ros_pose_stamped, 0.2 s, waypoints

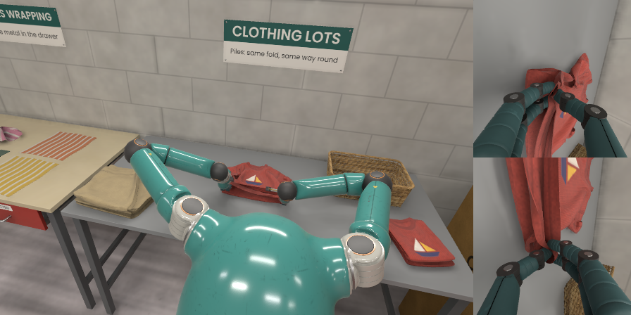R 557 -12 55, 76 4 -65, 65 4 76, 0, tips 0 -8 145, 12 1 146, -12 4 146. L 545 252 60, 69 4 -72, 72 4 69, 0, tips 0 8 145, 12 -3 147, -12 -3 148. Base. Camera -443 -35 828, 83 21 -52, 27 -96 4
right_pose: {position: {x: 0.5566, y: -0.0120, z: 0.0547}, orientation: {x: 0.622, y: 0.661, z: 0.302, w: 0.290}}
right_gripper: {position: 0.0000}
right_thumb: {thumb_x: 0.0000, thumb_y: -0.0079, thumb_z: 0.1446}
right_index: {index_x: 0.0115, index_y: 0.0013, index_z: 0.1463}
right_middle: {middle_x: -0.0115, middle_y: 0.0038, middle_z: 0.1464}
left_pose: {position: {x: 0.5446, y: 0.2518, z: 0.0602}, orientation: {x: 0.638, y: 0.674, z: 0.272, w: 0.255}}
left_gripper: {position: 0.0000}
left_thumb: {thumb_x: 0.0000, thumb_y: 0.0083, thumb_z: 0.1454}
left_index: {index_x: 0.0115, index_y: -0.0034, index_z: 0.1465}
left_middle: {middle_x: -0.0115, middle_y: -0.0030, middle_z: 0.1475}
base: {forward: 0.0000, left: 0.0000, turn_left: 0.000}

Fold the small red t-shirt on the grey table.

right_pose: {position: {x: 0.5566, y: -0.0120, z: 0.0548}, orientation: {x: 0.622, y: 0.661, z: 0.302, w: 0.290}}
right_gripper: {position: 0.0003}
right_thumb: {thumb_x: 0.0000, thumb_y: 0.0163, thumb_z: 0.1304}
right_index: {index_x: 0.0115, index_y: -0.0179, index_z: 0.1354}
right_middle: {middle_x: -0.0115, middle_y: -0.0157, middle_z: 0.1356}
left_pose: {position: {x: 0.5448, y: 0.2518, z: 0.0603}, orientation: {x: 0.638, y: 0.674, z: 0.272, w: 0.255}}
left_gripper: {position: 0.0005}
left_thumb: {thumb_x: 0.0000, thumb_y: -0.0179, thumb_z: 0.1297}
left_index: {index_x: 0.0115, index_y: 0.0171, index_z: 0.1347}
left_middle: {middle_x: -0.0115, middle_y: 0.0193, middle_z: 0.1343}
base: {forward: -0.0051, left: -0.0001, turn_left: 0.000}
